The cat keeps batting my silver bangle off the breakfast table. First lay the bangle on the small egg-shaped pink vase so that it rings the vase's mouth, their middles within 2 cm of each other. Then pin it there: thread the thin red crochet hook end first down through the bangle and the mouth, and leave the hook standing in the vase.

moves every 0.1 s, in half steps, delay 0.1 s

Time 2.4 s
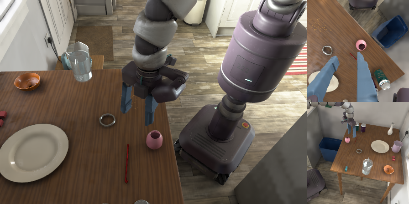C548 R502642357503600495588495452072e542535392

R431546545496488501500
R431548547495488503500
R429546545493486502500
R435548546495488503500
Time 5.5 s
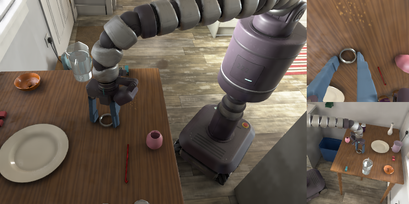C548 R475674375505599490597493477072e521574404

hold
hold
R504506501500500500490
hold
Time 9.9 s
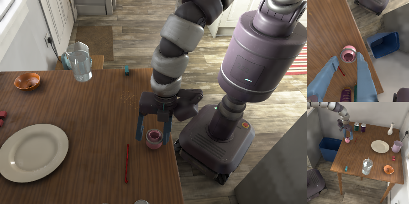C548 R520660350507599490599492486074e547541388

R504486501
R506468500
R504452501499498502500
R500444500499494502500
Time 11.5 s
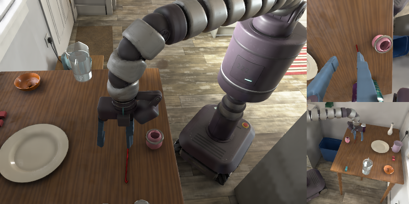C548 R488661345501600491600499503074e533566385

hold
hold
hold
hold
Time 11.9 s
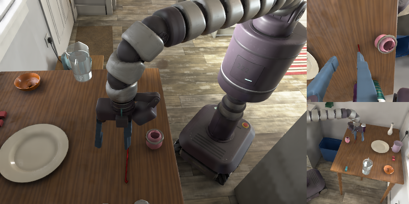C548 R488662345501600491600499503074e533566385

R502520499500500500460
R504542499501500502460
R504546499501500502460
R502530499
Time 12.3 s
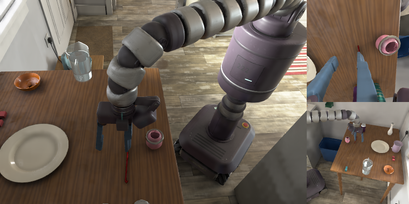C548 R489668345500600492600500503074e533571384

R501522498
R502516501498500499460
R502508501500500500460
R502508501500500500477
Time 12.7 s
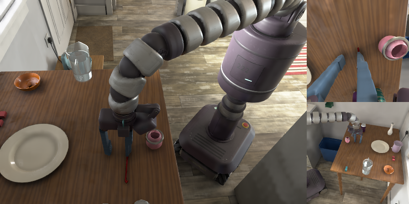C548 R488673345500600491600500503027e533575384

hold
hold
hold
hold
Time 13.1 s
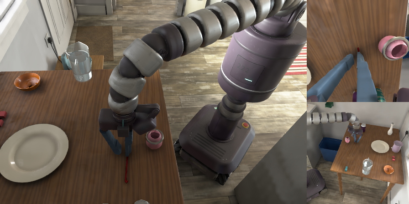C548 R488673345500600492600500503015e533576384

R501506517
R502506536
R502508559508500500500
R503508571515500500500
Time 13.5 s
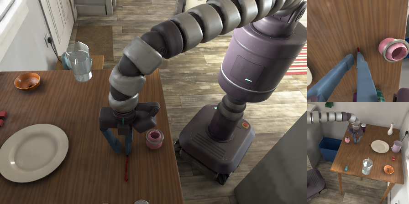C548 R488673347500600491600500503015e532571386

R502508573513500499500
R502508575
R502508573504500499500
R502508567
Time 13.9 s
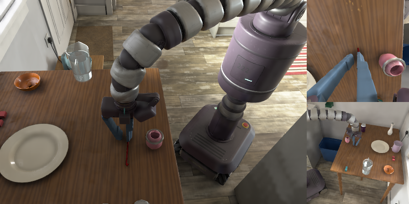C548 R488673361500600499600500503015e531565390

R503506555
R504508547
R503508534
R503506526
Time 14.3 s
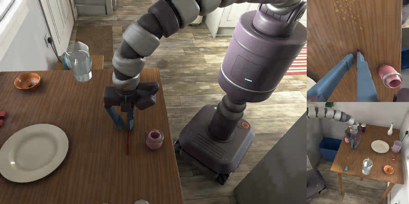C548 R488673373500600500600500503015e530559397

R503506518
hold
R504506507
hold
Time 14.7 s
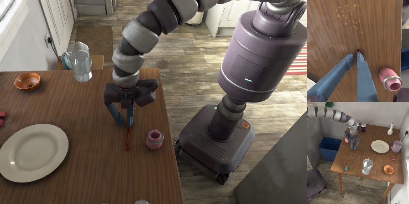C548 R487673375500600500600500503015e529558398

R504504507500500500505
R505488505
R506472502501504498500
R510464488499512496500
R514468479500520494500
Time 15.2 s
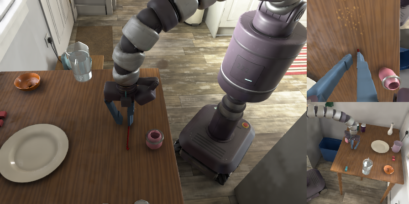C548 R488671376500600500600500502020e529556399

R516476471498526491500
R517482467499528489500e503524476
R515484467499526489500
R518488472499526489500
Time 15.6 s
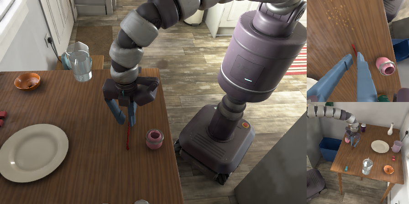C548 R491665369507600498598493481020e530558395

R512488479498520493500
R510492488499512496500
R504494493
hold
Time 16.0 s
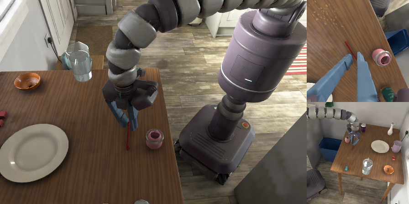C548 R493664365511599496594488469020e531559394

R502496501500500500500
hold
R502500501500500500514
R502520494500502500500
R499538489
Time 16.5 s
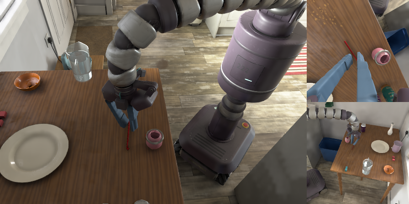C548 R493664365512599496594488469024e530560394

R501542490500502500500
R500532494
R501522498
R502518501
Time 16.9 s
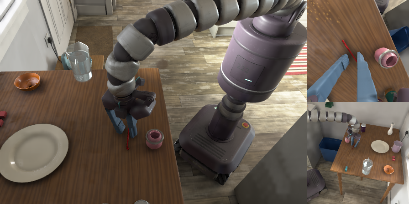C548 R493673363512599496594488467034e530570392

hold
R502504499
hold
hold
R502500499500506500500
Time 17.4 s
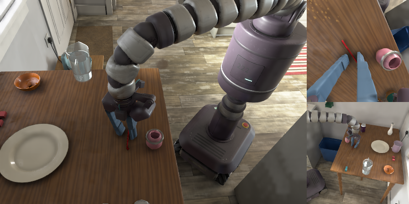C548 R493674363512599496594488467034e529571392

R501498498500512500500
R501498496498522499500
R499498496498532499500
R499498496500536500500
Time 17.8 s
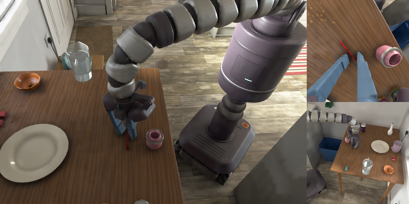C548 R493674362512599494589487456034e530570392

R499498496502538501500
R501498496500538500500
R499498496500540500500
R497498497500540500500
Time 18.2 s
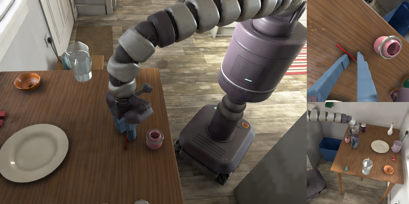C548 R492674361510599491573487433034e531569392

R499498498500538500500
R498498499500538500500
R499498498500538500500e512508495
R497498497499538502500
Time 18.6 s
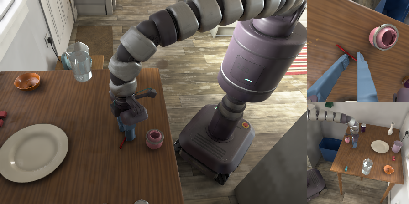C548 R491674360507599489547487413034e533569392

R496498499499538502500
R496498499500538500500
R496498499500538500500
R499498498500538500500
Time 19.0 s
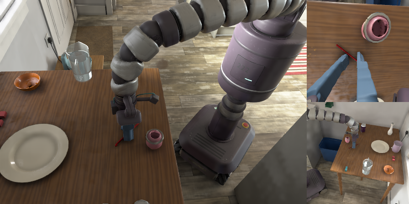C548 R489674360503599488520487403034e535569392

R498498499500538500500
R498498499500538500500
R495498503500538500500
R494498500500538500500
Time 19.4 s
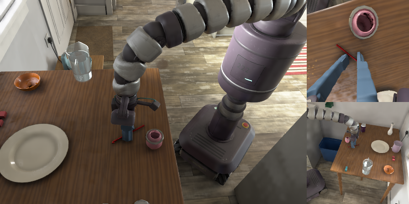C548 R489674360500599487494487401034e536569391

R493498502499538502500
R495498503499538502500
R497498503500538500500
R498498501500536500500
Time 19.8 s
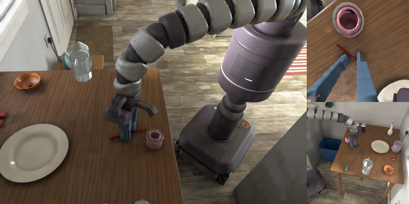C548 R487674360496599488466487407034e538569391

R497498503500532500500
R499498504500526500500e510516493
R499498504500520500500
R502498507502512501500
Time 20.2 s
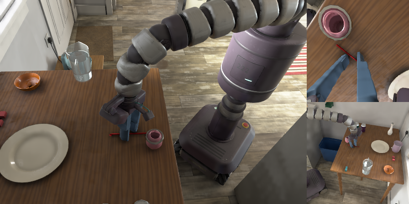C548 R486674361493599489445487418034e541571389

R506498516502504499500
R516498533505492497500
R525498551507482496500
R533498561510478494500
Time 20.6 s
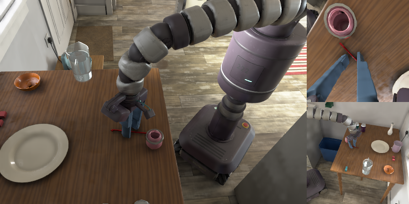C548 R489674367495600493448491415034e542568391

R535498568510478494500
R532498569510482494500
R532498565508486494500
R531498569e499474541
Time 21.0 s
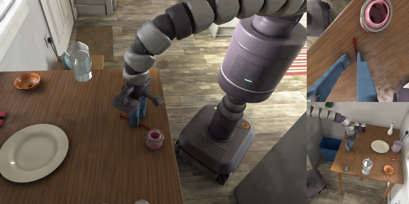C548 R496674381500600499460499408034e543563398

R529500568504498499500e491460556
R529500566e483456568
R529500568e478460579
R531500569e477464583
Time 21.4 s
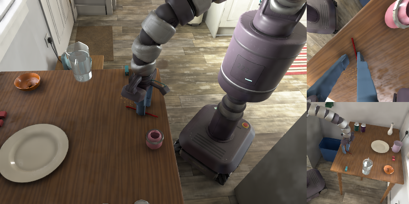C548 R501674394500600501461501408034e540554411

R529500568e481472584
R529500568e481474582
R529500568
R529500566
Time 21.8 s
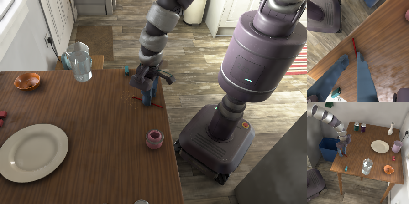C548 R506674406500600501461501408034e537549424

R527500559
R523500550
R520500541498500499500
R513500529
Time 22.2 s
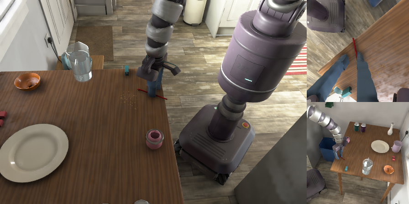C548 R511674418500600500461500408034e536545440

R511500522
hold
hold
hold
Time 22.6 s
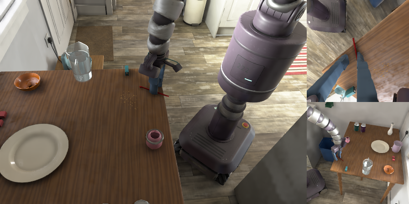C548 R512674421500600500461500408034e536545442

R506498516500500500490
R512498530
R513500535
R515498527
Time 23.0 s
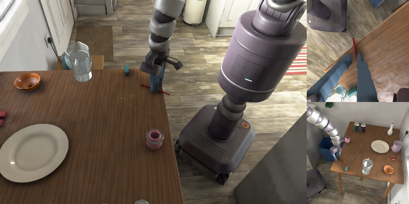C548 R514674424500600500462500408024e536544446

R518498511
R519498497501502502500
R522496488506502510500
R526494482508500515500e516480444
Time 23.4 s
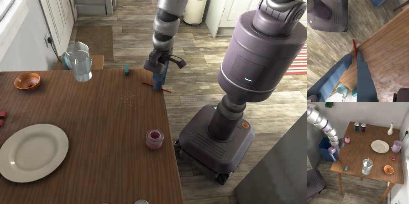C548 R517674426498600500461500408024e536543448

R528492483508500517500e524478430
R520492481504498516500e527480418
R517494492503500511500e531484417
R522498496504500509500e540494416
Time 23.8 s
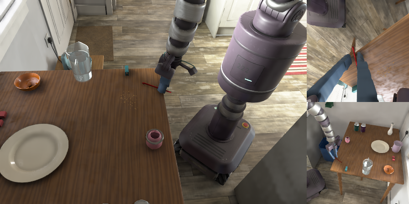C548 R522673422486599506462500408024e541538432

R521498493504500509500e549502414
R521498493504500509500
R519500497504500509500
R515502500505500512500e578532420
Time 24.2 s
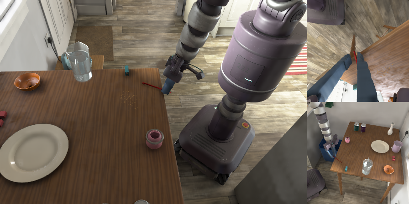C548 R526673422479597509461500408024e554538411

R509504498506500514500
R509506498506500514500
R507512498507500519500
R499518504512500524500e607586437
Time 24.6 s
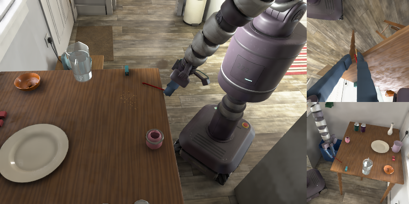C548 R528675421468594513461500408024e573547394

R498516499510500524500e588576454
R496518501506502514500
R489512509507504506500e519530493
Re508512500
